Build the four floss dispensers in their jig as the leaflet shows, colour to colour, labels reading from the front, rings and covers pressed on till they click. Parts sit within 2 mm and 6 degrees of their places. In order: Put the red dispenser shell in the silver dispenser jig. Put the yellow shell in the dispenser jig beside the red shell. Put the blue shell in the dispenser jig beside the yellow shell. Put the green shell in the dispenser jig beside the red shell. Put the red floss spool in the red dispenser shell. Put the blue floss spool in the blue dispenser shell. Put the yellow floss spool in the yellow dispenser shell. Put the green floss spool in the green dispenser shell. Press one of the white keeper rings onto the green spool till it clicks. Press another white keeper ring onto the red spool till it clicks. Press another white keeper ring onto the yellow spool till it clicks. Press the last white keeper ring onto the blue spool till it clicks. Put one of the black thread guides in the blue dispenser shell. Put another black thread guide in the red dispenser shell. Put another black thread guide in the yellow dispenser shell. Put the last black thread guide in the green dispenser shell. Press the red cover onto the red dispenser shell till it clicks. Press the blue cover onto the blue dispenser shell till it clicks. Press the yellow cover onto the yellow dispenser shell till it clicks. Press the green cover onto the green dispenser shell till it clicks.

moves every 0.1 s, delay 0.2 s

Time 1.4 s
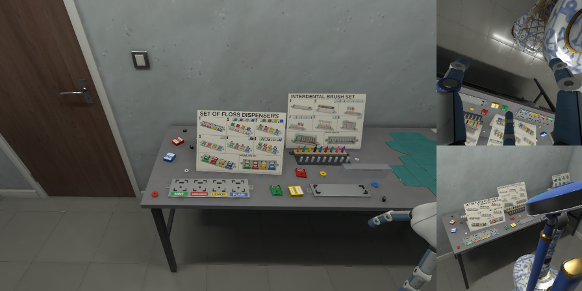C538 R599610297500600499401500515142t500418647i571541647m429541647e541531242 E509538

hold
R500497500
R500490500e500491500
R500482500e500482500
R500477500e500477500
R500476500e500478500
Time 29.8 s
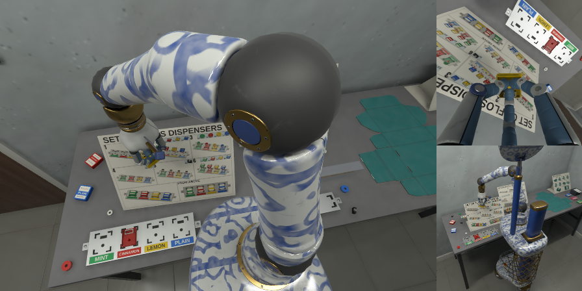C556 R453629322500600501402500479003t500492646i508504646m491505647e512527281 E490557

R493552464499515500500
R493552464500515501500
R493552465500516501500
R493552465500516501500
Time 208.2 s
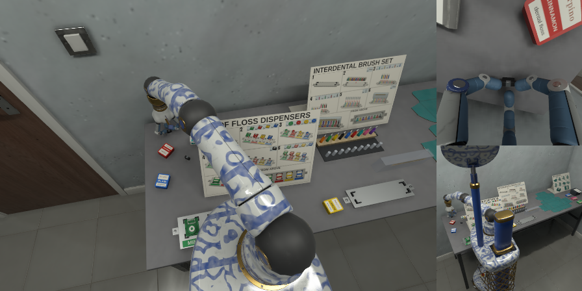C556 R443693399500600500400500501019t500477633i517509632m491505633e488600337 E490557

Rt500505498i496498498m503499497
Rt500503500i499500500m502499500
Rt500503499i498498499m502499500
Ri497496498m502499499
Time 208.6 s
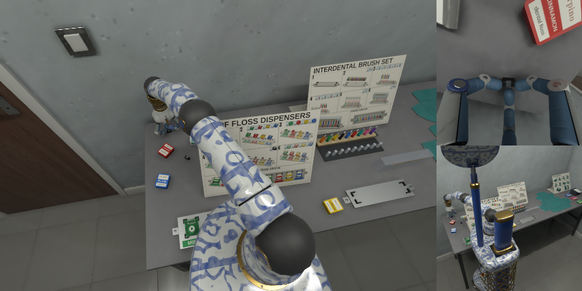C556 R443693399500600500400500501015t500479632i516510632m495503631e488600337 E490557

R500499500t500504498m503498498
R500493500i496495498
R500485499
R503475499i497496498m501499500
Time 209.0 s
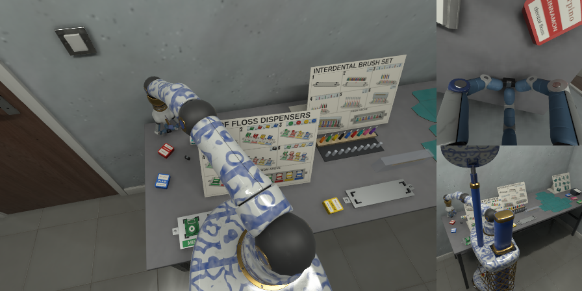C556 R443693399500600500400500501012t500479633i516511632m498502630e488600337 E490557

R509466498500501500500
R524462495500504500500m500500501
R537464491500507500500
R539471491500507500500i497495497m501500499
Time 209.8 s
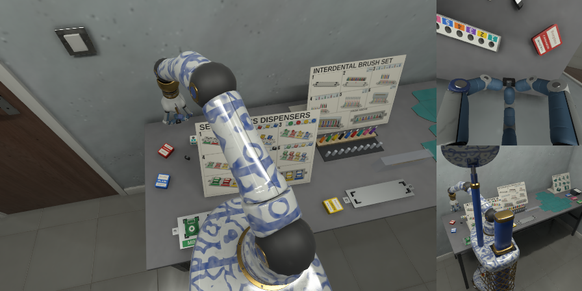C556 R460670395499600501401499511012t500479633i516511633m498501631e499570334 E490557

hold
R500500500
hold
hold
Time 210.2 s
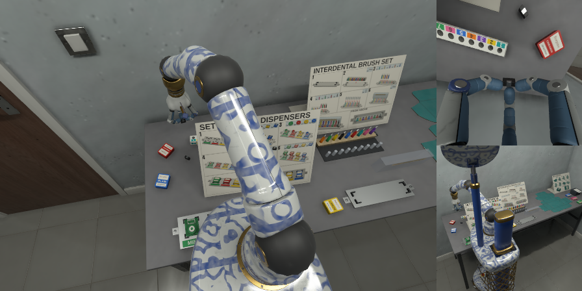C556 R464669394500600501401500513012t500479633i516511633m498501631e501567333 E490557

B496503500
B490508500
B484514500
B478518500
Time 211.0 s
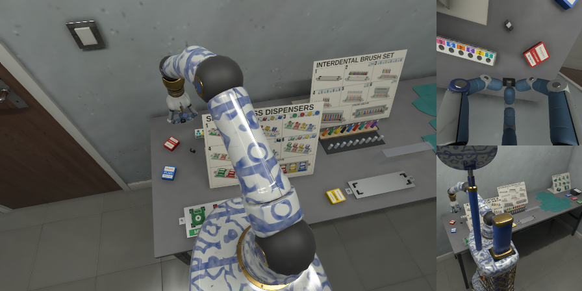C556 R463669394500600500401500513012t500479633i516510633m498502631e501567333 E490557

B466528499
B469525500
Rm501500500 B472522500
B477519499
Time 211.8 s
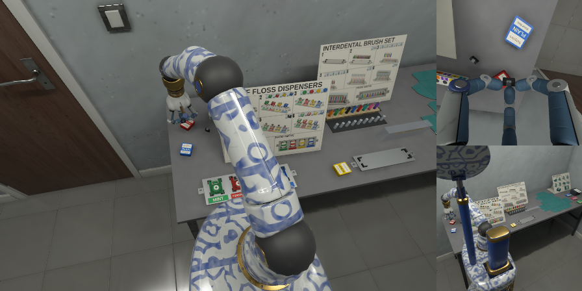C556 R464669394500600500401500513012t500479633i516510633m499501631e502567333 E490557

hold
hold
R505500494
R512500488
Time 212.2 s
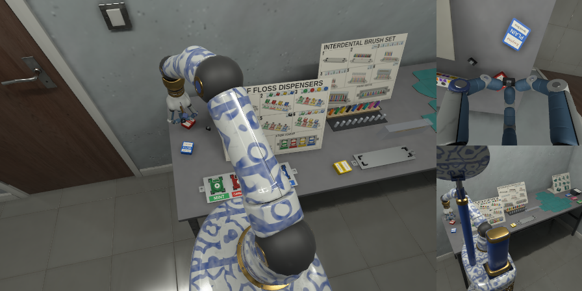C556 R464669394500600500401500513011t500479633i516510633m499501631e501567333 E490557

R521500478
R528501469
R537501460
R544501454
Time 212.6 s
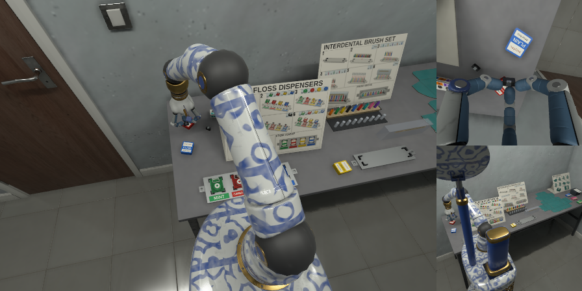C556 R468669389500600501401500513011t500479633i516510633m499501631e504561330 E490557

R548502452
R550503452
R552505455498501499500
R555506460498502499500
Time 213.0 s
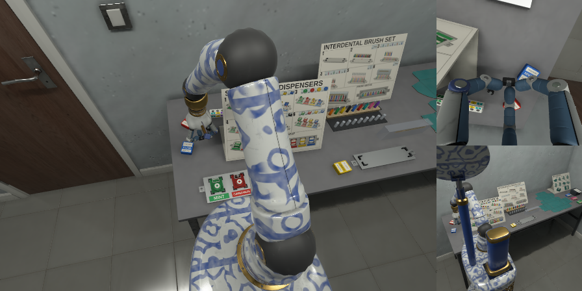C556 R486670370499600501401499513011t500479633i516510633m499501631e513547321 E490557

R559510469499503499500
R563513477499504500500
R565516486499505500500
R564517492499506499500
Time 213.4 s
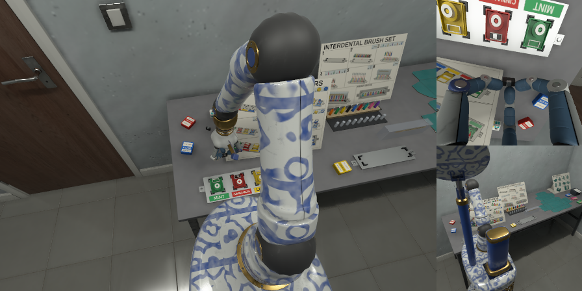C556 R509672353500600501401500516011t500479633i516510633m499501631e524539315 E490557

R553518496499506499500
R539518498500504499500
R522516499
R509513500500501499500
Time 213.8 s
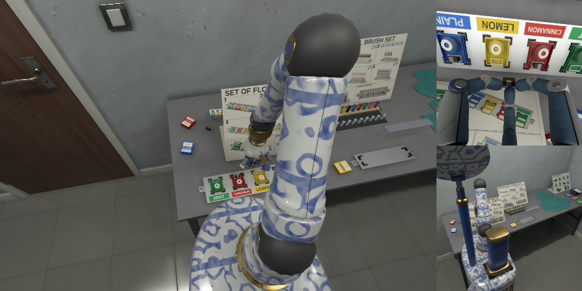C556 R535680349499600500403499524011t500479633i516510633m499501631e538542318 E490557

R502508500
hold
hold
hold
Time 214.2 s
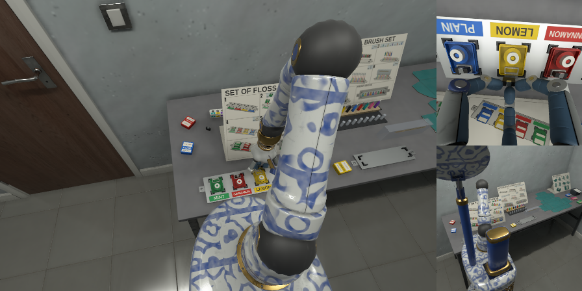C556 R541686348500600500403500526011t500479633i516510633m499501631e542545322 E490557

R499500497500499500500
R499501494500498500500
R498501493500498500500
R498502493500498500500
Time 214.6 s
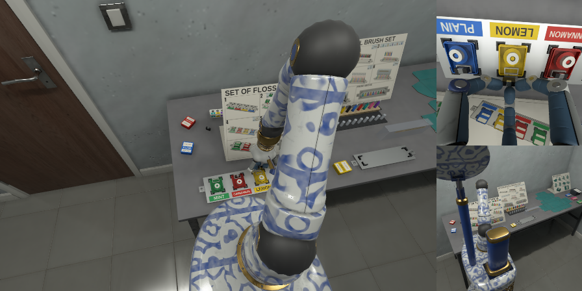C556 R541686348500600500403500525011t500479633i516510633m499501631e541545322 E490557

R499503496
R500504498
R500505499
R500505500
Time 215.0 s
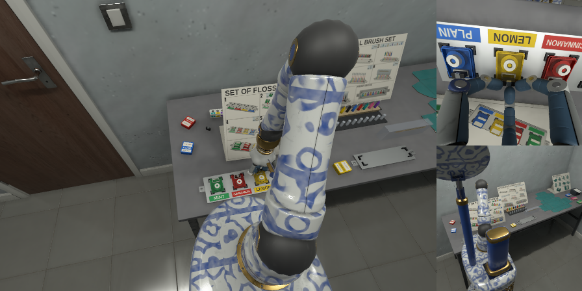C556 R540687345500600500403500523011t500479633i516510633m499501631e541545323 E490557

R500504500
hold
hold
hold
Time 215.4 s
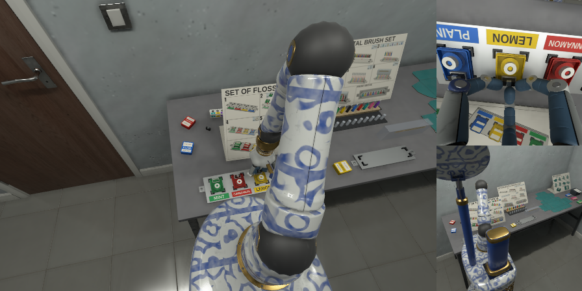C556 R540689345500600500403500523011t500479633i516510633m499501631e541547324 E490557

hold
Rt500503499i497496498
Rt500501500i499499499
Rt500499500i501500500
Rt500498500i502501500m499501500
Rt500497499m498501500
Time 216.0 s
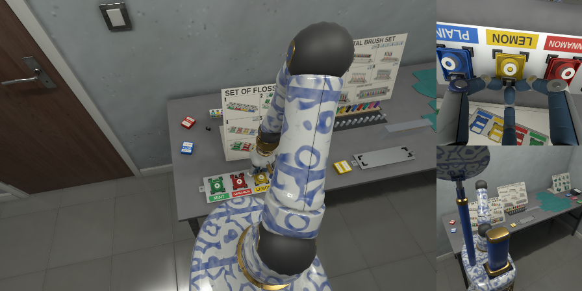C556 R540689345500600500403500523011t500479634i516510633m499501631e541547324 E490557

Rt500495499i505503500m490505501
Rt500494500i507503500m482510502
Rt500498500i504502500m483509502
Rt500501500i501500500
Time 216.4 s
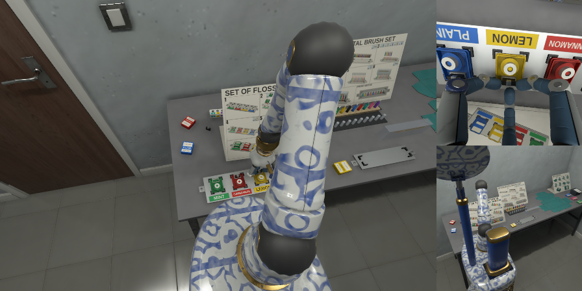C556 R540689345500600500403500523017t500476633i518511633m496503631e541547324 E490557

hold
Rm497501500
Rt500501500
R500498500
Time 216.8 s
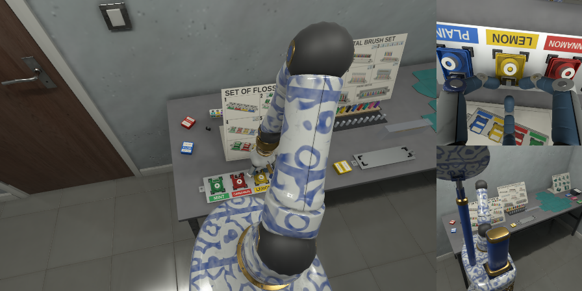C556 R540689345500600500403500523033t500474633i522513633m480511633e541547324 E490557

R499492500
R496486500501501500500
R483484499501502500500
R467484500500504500500
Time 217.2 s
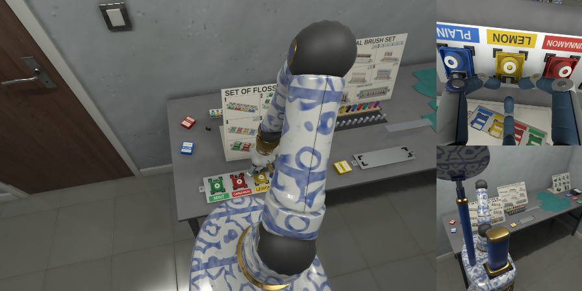C556 R540686345500600500403500523033t500475633i522513633m479512632e540546323 E490557

R452485501499506500500
R443486501500508501500
R439488505500509501500
R438490511500510501500
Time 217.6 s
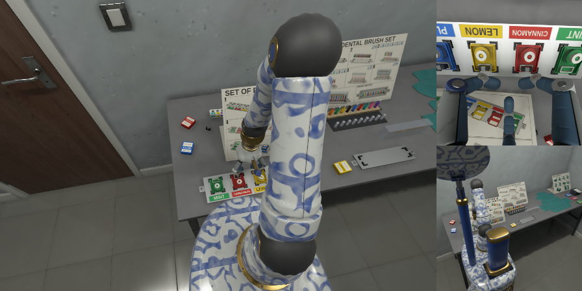C556 R524680345500600500405500530033t500475633i522513633m479512632e531541318 E490557

R444495521500511501500
R451499532500513501500
R460504542500514501500e472522516
R468507549500515501500
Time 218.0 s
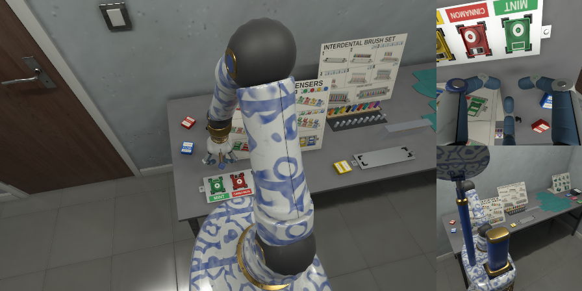C556 R500677352500600500411500545033t500475633i522513633m479512632e516541315 E490557

R478509554500515500500
R488510557501515500500
R496510559501514501500
R503510559501514501500
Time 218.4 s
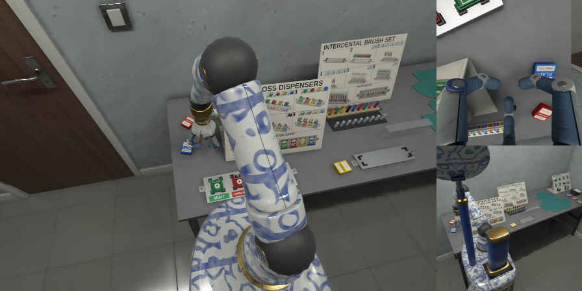C556 R487680373501600499423501563033t500475633i522513633m479512632e505552323 E490557

R506509550502511501500
R507508539502508500500
R506505527501506500500
R505503517501504501500
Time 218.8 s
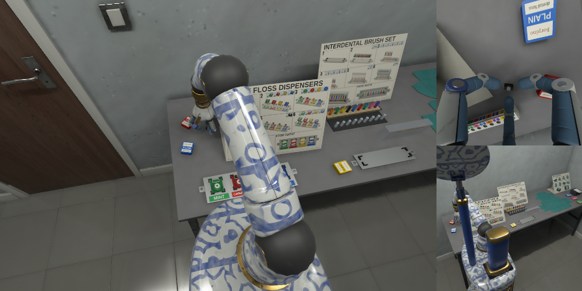C556 R487684396500600499436501577033t500475633i522513633m479512632e504568334 E490557

R503501508
R501500502
hold
hold
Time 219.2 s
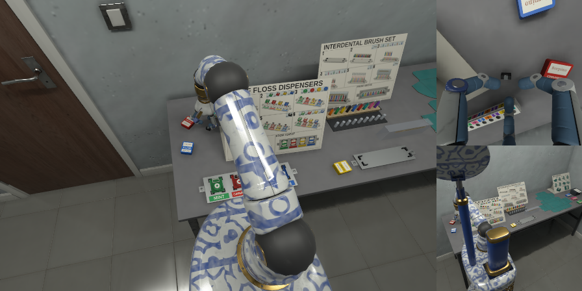C556 R488685402500600500440500580033t500475633i522513633m479512632e505574338 E490557

hold
hold
hold
R501500500
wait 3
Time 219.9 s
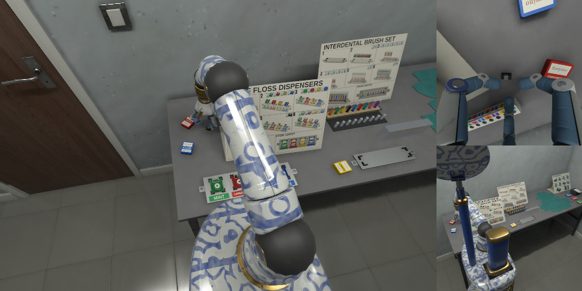C556 R489685402500600500440500580033t500475633i522513633m479512632e505574338 E490557

R502503501
R504506501
R505508501
R505508501
R503510501500500499500
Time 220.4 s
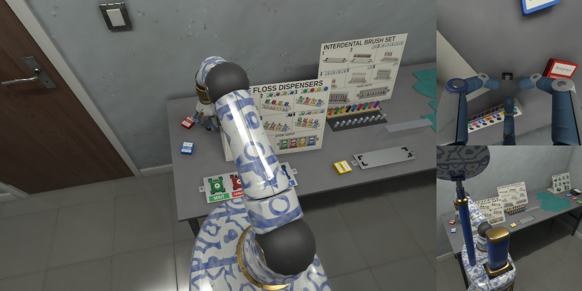C556 R490687402500600500440500580033t500475633i522513633m479512632e505575339 E490557

R501511500
R499510500
R500507500
R500503500
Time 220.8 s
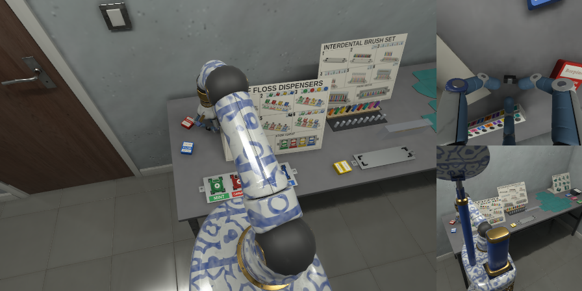C556 R491691402501600500440500580033t500475633i522513633m479512632e506578340 E490557

hold
hold
Rt500505500i495497500m504498500
hold
Rt500505500i495497500m504498500
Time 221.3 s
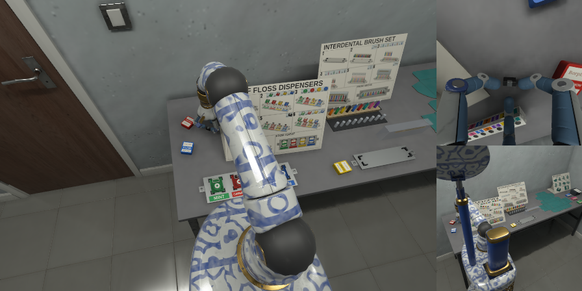C556 R491693403501600500440500580033t500475633i521513633m479512632e505579341 E490557

Rt500504500i495497500m504498500
Rt500498499i499499499m504498500
Rt500498499m504498500
Rm504498500
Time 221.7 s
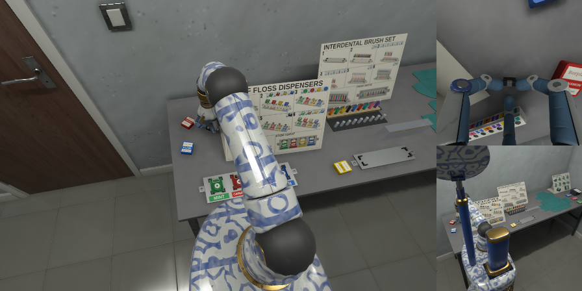C556 R491692403500600500440500580023t500480634i517511634m484509633e505579341 E490557

Rm504498500
Rm504498500
Rm504498500
Rm504497500
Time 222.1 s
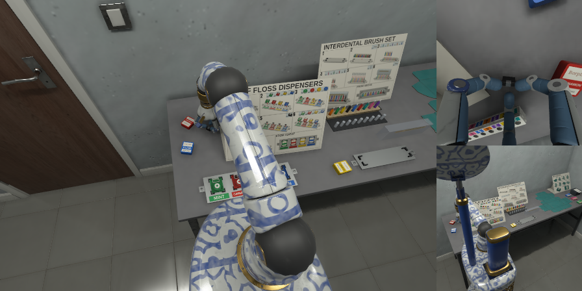C556 R491693403501600500440500580021t500478632i517510632m488507633e505579341 E490557

Rm504497500
Rm505497500
Rt500502500m501500499
Rt500504499i496498498m503499497
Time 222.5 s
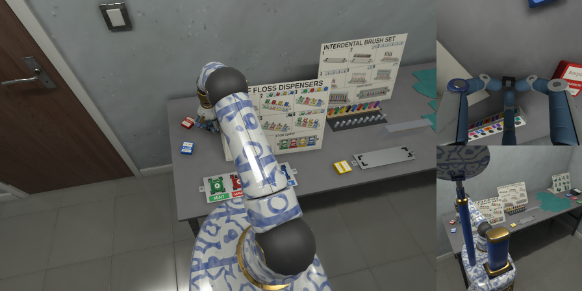C556 R491693403501600500440500580017t500478632i517510632m493504633e505579341 E490557

Rt500505499i495497498
R500496500
R500489500
R499480496500499501500i497495498m501499500
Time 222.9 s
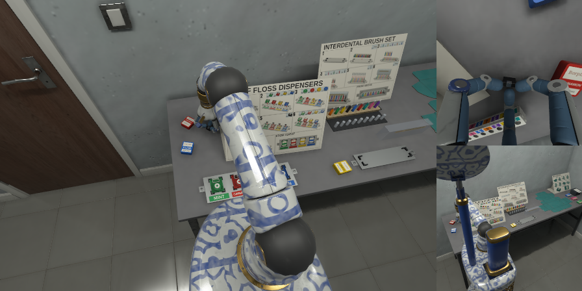C556 R491692402501600500440500580014t500480633i515511633m496503630e505579341 E490557

R498472488500497501500
R496475473500494500500
R493486455500489500500
R494495443499485499500
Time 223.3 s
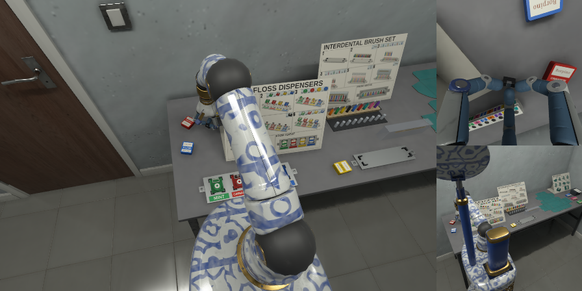C556 R490683399499600501437499578012t500480633i515511633m497502630e506572338 E490557

R497499439499483499500
R502500439499483500500i498494498
R508500439499482500500
R513500441499481499500
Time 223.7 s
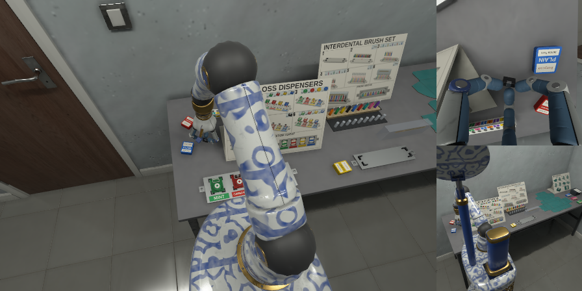C556 R488681375500600501421499562012t500480633i515511633m497502630e506556327 E490557

R515500442499480499500
R515502448499482499500
R514506458499486500500
R509509472499490500500
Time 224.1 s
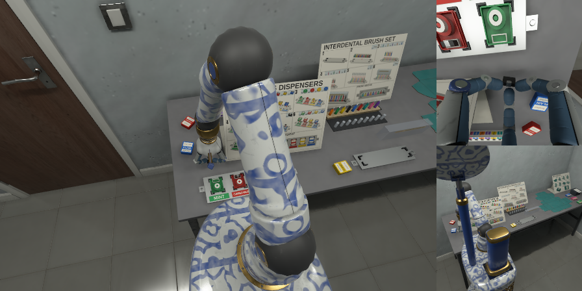C556 R494681350500600501407499538013t500480634i515511633m497502630e509546318 E490557

R504511487
R501510496
R501505499499500499500
hold
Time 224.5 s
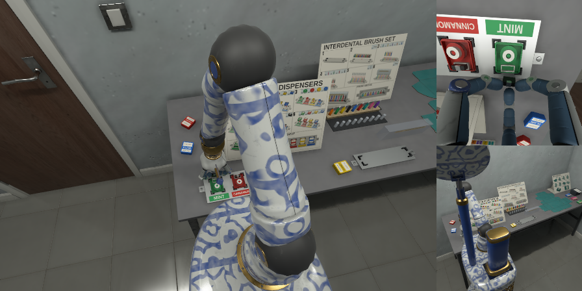C556 R497685340500600501404499526013t500480634i515511633m497502630e510544317 E490557

hold
hold
R501501497500498500500
R501501494500495500500
R501501493500494501500
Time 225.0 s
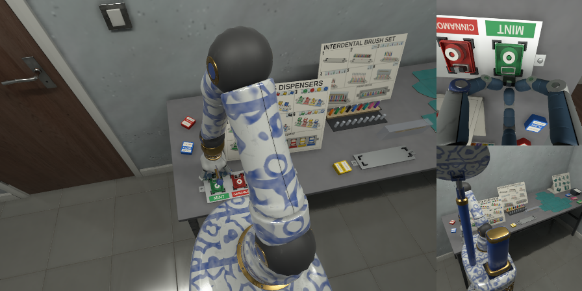C556 R497686340500600500404500526013t500480634i515511633m497502630e509545317 E490557

R502502493500494500500
R502503495
R500504499500499500500
R500505500
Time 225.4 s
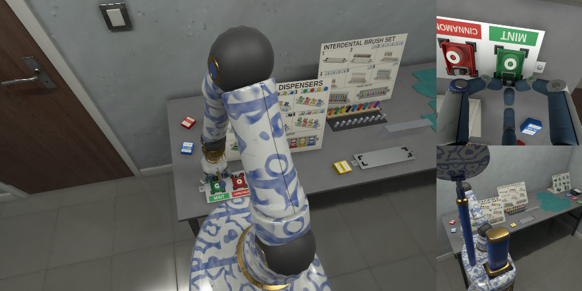C556 R498686337500600500402500519013t500480634i515511633m497502630e509545317 E490557

R500505500
R500503499
hold
hold
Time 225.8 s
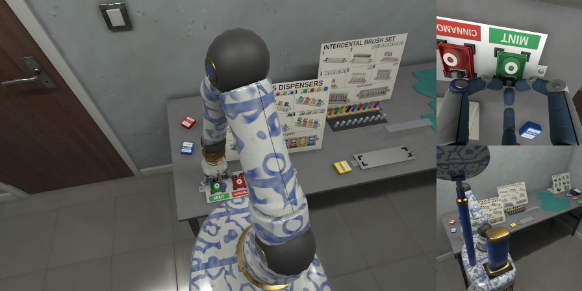C556 R498688336500600500402500518013t500480634i515511633m497502630e508547319 E490557

R500500500
hold
hold
Rt500503498i499496498
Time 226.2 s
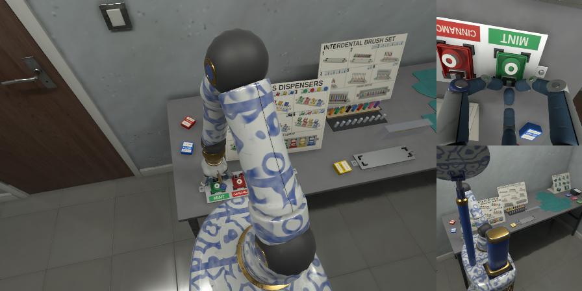C556 R498689336500600500402500518013t500480634i515511633m497502630e508547319 E490557

Rt500501499i500499499
Rt500499500i501500500
Rt500498500i501501500m499501500
Rt500497500i502501500m498501500
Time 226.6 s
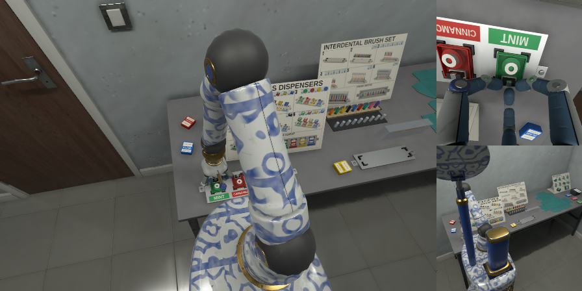C556 R498689336500600500402500518013t500480633i516511633m497502630e508547319 E490557

Rt500495500i505502500m490506501
Rt500495500i506503500m484509502
Rt500498499i504501499m485509502
Rt500501499
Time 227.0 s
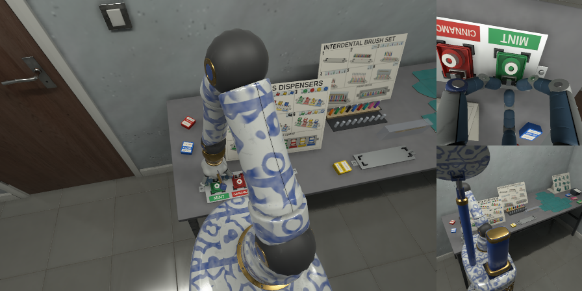C556 R498689336500600500402500518022t500475633i519512633m492505631e508547319 E490557

hold
R501499500
R501494500
R502486500
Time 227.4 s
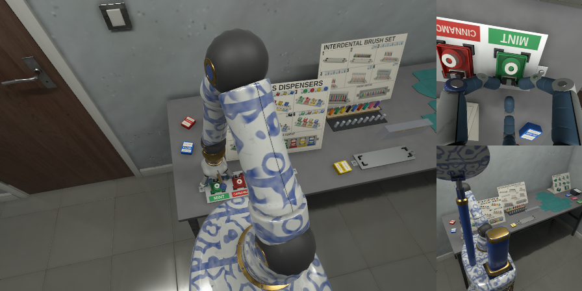C556 R498689336500600500402500518033t500475632i522513632m479512632e508547319 E490557

R510478502500502500500
R520473505500504500500
R532470509499506500500
R539469511499507500500
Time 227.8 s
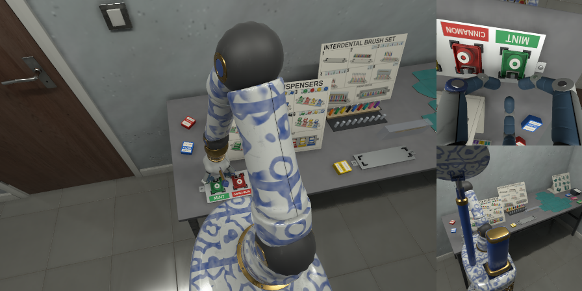C556 R501682337500600500402500520033t500475632i522513632m479512632e512542315 E490557

R537475511500507500500
R531482509500506499500
R521489506500504499500
R513493504
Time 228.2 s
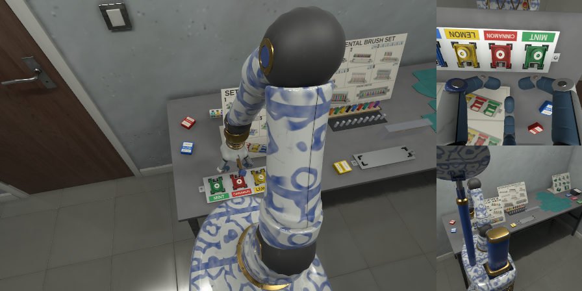C556 R515670342499600500404499529033t500475632i522513632m479512632e526535308 E490557

R507496502
hold
R500500500
hold
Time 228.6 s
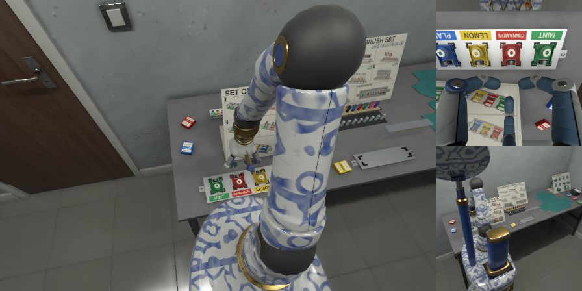C556 R521667343500600500405500532033t500475632i522513632m479512632e529533305 E490557

Rm499500501
Rt500493506i505503506m494503506
Rt500480512i521512514m479512514
Rt500459515i534519515m466520515
Rt500455508i539522508m461523508
Rt500468502
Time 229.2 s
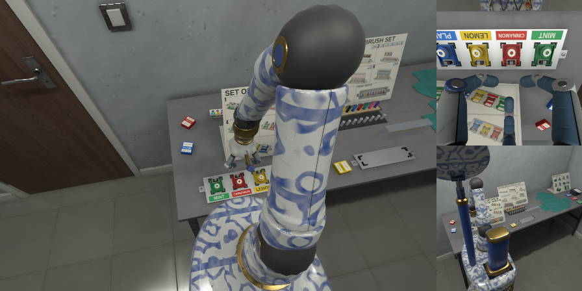C556 R521667343500600500405500531049t500467639i528516639m472516639e529533305 E490557

Rt500481498i518510498m482510498
Rm492505498
hold
R499500500t500505500i498499500m501499500
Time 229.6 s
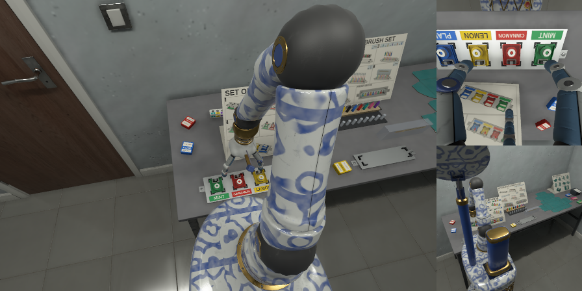C556 R521667343500600500405500531139t500422648i567538648m433539648e529533305 E490557

R494499500499498500500t500514500i492496500m507496500
R486498501499495500500t500513500i490495500m510494500
R475497503500491500500t500509499i491495499m509495499e488501500
R465496506500487500500t500505499i491495499m508495499e484502502
